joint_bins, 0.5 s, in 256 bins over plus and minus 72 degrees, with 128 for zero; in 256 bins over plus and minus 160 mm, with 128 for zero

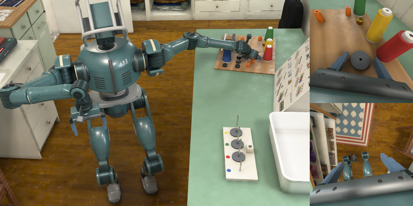R joints 111 41 -89 111 -70 98 -108, 392 -141 209, 0 0 -100, 0 -100 0, 110. L joints 105 134 -110 55 -140 47 67, -176 891 23, -39 66 -64, 86 50 0, 74. Torso joints 308. Base. Camera 1465 -52 1168, -76 14 -63, 23 97 -7

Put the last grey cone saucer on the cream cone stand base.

128 128 128 128 128 128 128 255 128 128 128 128 127 128 129 36 128 128 128 128
